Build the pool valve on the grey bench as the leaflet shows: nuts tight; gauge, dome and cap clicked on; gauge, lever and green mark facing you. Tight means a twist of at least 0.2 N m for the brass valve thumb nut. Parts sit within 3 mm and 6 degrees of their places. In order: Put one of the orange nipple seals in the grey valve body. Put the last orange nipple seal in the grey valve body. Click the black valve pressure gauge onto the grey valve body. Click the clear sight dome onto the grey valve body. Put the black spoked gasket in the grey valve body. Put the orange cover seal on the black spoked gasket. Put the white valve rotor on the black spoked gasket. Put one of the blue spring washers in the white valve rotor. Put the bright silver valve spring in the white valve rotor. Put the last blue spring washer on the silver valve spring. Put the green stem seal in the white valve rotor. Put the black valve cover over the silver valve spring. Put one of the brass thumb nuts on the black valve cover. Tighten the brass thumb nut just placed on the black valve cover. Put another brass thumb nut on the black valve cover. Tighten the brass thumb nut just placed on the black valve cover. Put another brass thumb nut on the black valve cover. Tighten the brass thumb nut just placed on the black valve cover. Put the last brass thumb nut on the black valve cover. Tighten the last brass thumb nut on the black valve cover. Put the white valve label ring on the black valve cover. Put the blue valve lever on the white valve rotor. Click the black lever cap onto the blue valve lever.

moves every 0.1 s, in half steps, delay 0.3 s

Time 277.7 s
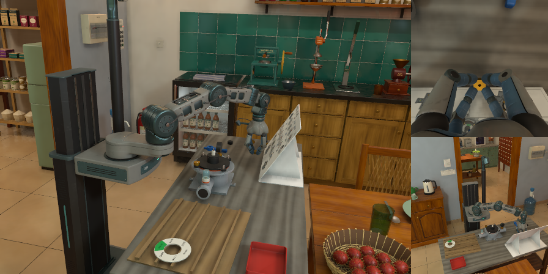C520 R570666656499600500586501551020t500481656i520500656m500520656r481500656e512587615

R459466442500438500500
R457464440500420500500
R459466442500414500500
R462470448500414500500e464470452
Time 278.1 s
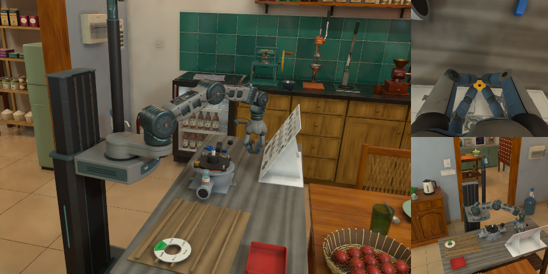C520 R566663651500600500580500561020t500481656i520500656m500520656r481500656e509582610

R464470452500414502500e464474454
R466472452500412502500e468474458
R466474454500412502500
R466472454500414500500
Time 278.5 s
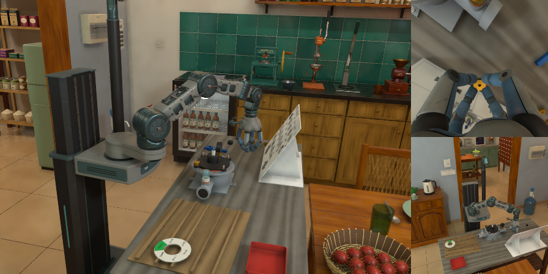C520 R557656639501600500531499595020t500481656i520500656m500520656r481500656e499573598

R466472456500414500500
R466474454498412500500
R466474454498412500500
R464472452500412500500
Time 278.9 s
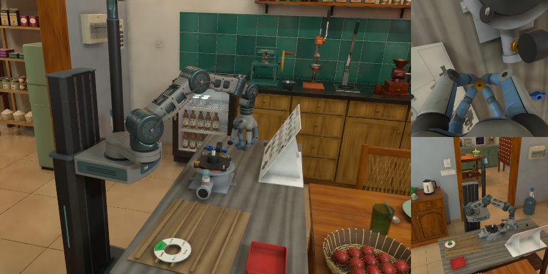C520 R550650629500600501468499595020t500481656i520500656m500520656r481500656e492567589

R462470448500414502500e460476460
R462472446500420502500e456478460
R462474446500428500500e456476462
R464478450500444500500e458478466
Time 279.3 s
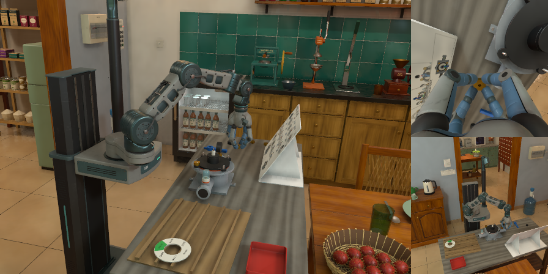C520 R543644619501600501417500556020t500481656i520500656m500520656r481500656e483560581

R468484458498462500500
R480494474498480500500
R490502486
R496506494500500502500
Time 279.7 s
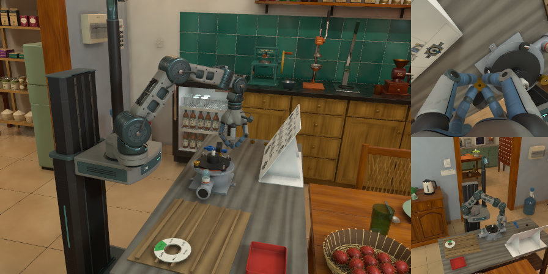C520 R536639609500600501401500511020t500481656i520500656m500520656r481500656e474555573

hold
hold
hold
hold
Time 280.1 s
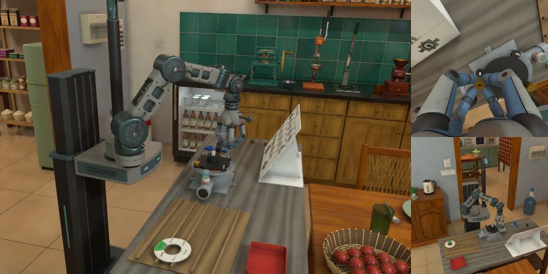C520 R532639604500600500400500498020t500481656i520500656m500520656r481500656e470554571

hold
R500504500
R500510502
R500520502
R500528500498500498500
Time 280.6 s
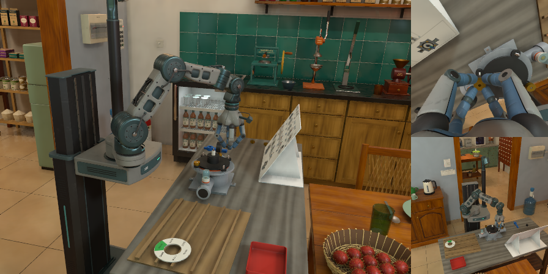C520 R532639604500600500400500498020t500481656i520500656m500520656r481500656e471554571

R500528498
R500522500500500500500
R500514500
R500510500
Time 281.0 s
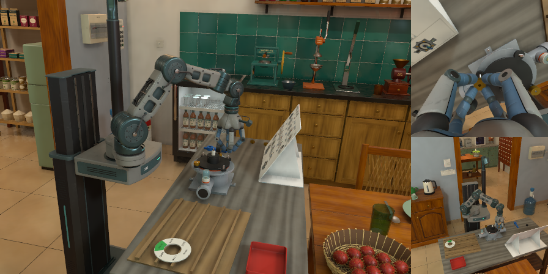C520 R532644604500600500400500498020t500481656i520500656m500520656r481500656e471555572

R500508500
R500508500
hold
hold
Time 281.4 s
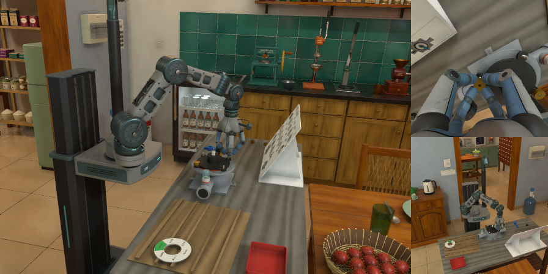C520 R532646604500600500400500498020t500481656i520500656m500520656r481500656e472556572

hold
hold
R500504500500488500500t500510495i482500490m500483491r517500491
R500508500500478500500t500509496i484500492m500484492r515500492
R500512500500472500500t500508496i485500492m500485492
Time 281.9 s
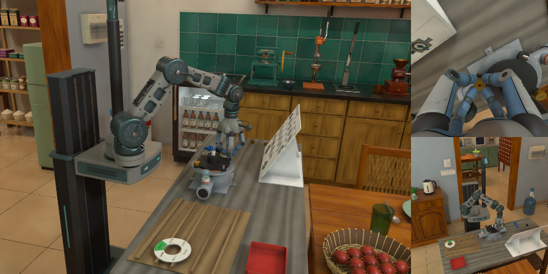C520 R532648604500600500400500498020t500481656i520500656m500520656r481500656e472556572

R500510500500482500500t500508497i486500493m500486493r514500493
R500506500500532500500r513500494
R500502502500588498500t500507497m500487494
R502502502500618500500i487500494r512500494e498506500
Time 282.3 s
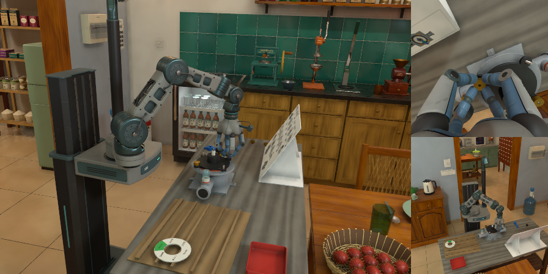C520 R532649604500600500401500485020t500481656i520500656m500520656r481500656e473556572

R500502502500624500500
R500502502500624500500
R500502502500622500500
R500502502500622500500e500510502
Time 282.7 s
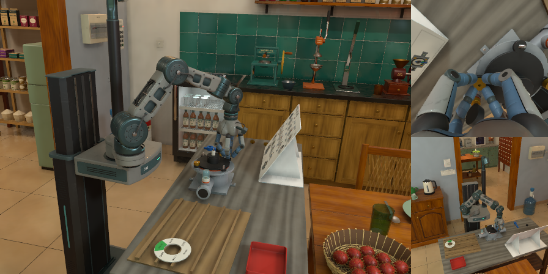C520 R532650604500600500406500534021t500481656i520500656m500520656r481500656e473557572

R500502502500622500500
R500502502502624500500
R502502502502622500500
R502500502500622500500m501488494
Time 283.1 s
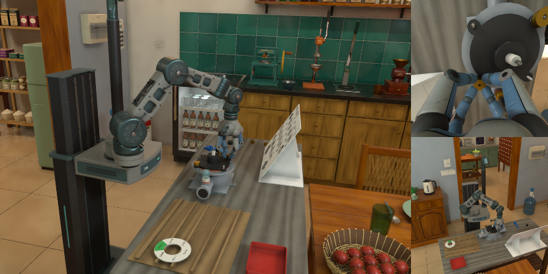C520 R532650604500600499457501590021t500480656i520500656m500520656r481500656e473557573

R502500502500622500500
R502502502500622500500e498510500
R500500502502622500500
R502500502502622500500
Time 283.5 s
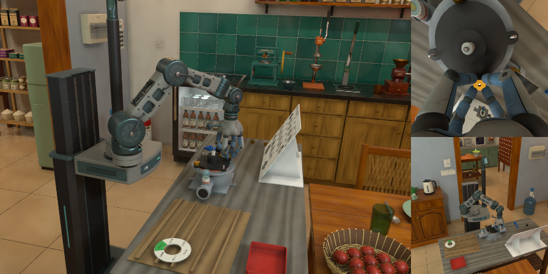C520 R532650603500600500554500584021t500480656i520500656m500520656r480500656e473557573

R502500502500620500500
R502500502500622500500
R502500502500622500500
R502500502500622498500e494508500
